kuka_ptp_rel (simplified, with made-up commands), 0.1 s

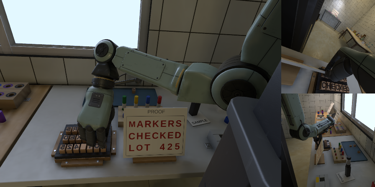R joints -71 3 89 36 -103 -105, 88 359 63, 0 0 -100, -100 -1 0, 0, tips 19 48 149, 22 63 151, 8 52 87, -14 48 78. Torso joints 767. Base. Camera -239 199 470, 83 14 -54, 22 -97 8

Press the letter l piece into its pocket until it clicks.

PTP_REL {A1 -0.10, A2 0.15, A3 -1.10, A4 -0.11, A5 0.80, A6 -0.46}
SET_ring({ring_x 0.0, ring_y 0.5, ring_z -1.0})
